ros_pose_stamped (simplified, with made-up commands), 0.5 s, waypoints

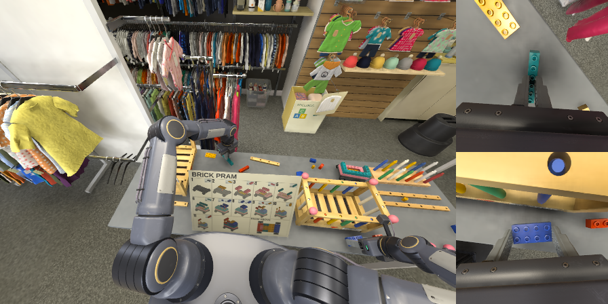R 219 -509 40, 29 6 -96, 21 -98 0, 63. L 594 64 43, 0 0 -100, 68 -74 0, 9. Base. Camera 49 5 769, 62 6 -78, 10 -100 0
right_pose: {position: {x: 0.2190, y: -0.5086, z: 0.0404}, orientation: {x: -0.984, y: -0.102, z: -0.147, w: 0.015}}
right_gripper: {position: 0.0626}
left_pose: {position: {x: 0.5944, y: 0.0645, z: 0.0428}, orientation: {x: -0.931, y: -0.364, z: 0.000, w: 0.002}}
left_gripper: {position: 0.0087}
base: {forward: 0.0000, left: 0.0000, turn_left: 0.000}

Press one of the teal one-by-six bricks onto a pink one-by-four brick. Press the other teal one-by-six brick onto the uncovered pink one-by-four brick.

right_pose: {position: {x: 0.2191, y: -0.4795, z: 0.1521}, orientation: {x: -0.981, y: -0.127, z: -0.146, w: 0.015}}
right_gripper: {position: 0.0507}
left_pose: {position: {x: 0.5903, y: 0.0213, z: 0.1073}, orientation: {x: -0.862, y: -0.507, z: 0.000, w: 0.000}}
left_gripper: {position: 0.0000}
base: {forward: 0.0000, left: 0.0001, turn_left: 0.000}
